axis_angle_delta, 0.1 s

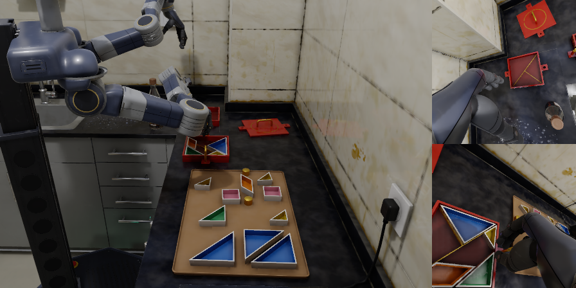R 491 -34 115, 0 -1 -100, 73 -69 1, 9, tips 15 35 124, 23 59 125, 7 59 125, -10 40 65, -22 39 59. L 515 380 382, -38 0 -93, -93 0 38, 96, tips 15 12 123, 21 -106 124, 4 -106 125, -13 -107 122, -28 -104 102. Base. Camera 26 -1188 684, 37 81 -45, 91 -41 0

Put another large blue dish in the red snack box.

right position: -0.6 -5.9 0.1; rotation: -0.19 -0.09 -0.98 8.5; thumb: 0.0 0.0 0.0; middle: 0.0 0.0 0.0; ring: 0.0 0.0 0.0; little: 0.0 0.0 0.0
left position: 0.0 0.0 0.0; rotation: 0.99 -0.09 -0.04 0.1
base: 0.0 0.0 0.0
